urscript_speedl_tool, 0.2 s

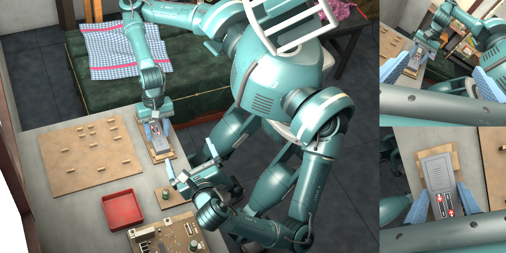R -14 1324 952, 12 95 -30, -93 0 -35, 48. L 74 1111 742, -25 20 95, 86 -40 31, 110. Base. Camera 1358, 5 80 60, 100 -7 0

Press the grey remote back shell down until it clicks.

speedl(in_tool([-0.004, -0.001, 0.011, 0.02, -0.02, 0.01]), a=5) # right
rq_move(153) # right
speedl(in_tool([0.000, 0.000, 0.000, 0.00, 0.00, 0.00]), a=5) # left
rq_move(0) # left
set_base([0.000, 0.000, 0.00])
